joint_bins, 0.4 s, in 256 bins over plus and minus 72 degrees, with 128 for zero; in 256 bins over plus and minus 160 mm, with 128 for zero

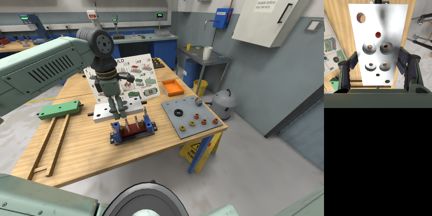R joints -69 116 67 112 58 100 38, 618 32 180, 1 1 -100, -100 -1 -1, 90. Torso joints 619. Base. Camera 235 -28 495, 69 -24 -68, -33 -94 0

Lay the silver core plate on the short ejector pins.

133 123 127 135 131 128 117 165 129 128 128 128
